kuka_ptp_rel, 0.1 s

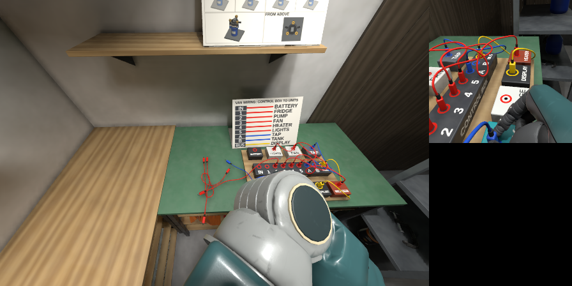R joints -64 -1 31 129 -29 -72 154, 6 -484 885, 33 -56 -76, -84 -54 4, 0, tips 16 35 124, 16 56 125, 7 45 63, -10 43 56, -22 42 51. Torso joints 803. Base. Head -54 49. Camera 94 -64 1521, 39 -53 -76, -80 -59 0

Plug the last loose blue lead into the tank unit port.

PTP_REL {A1 0.05, A2 0.02, A3 -0.05, A4 -0.13, A5 -0.06, A6 0.05, A7 0.07}
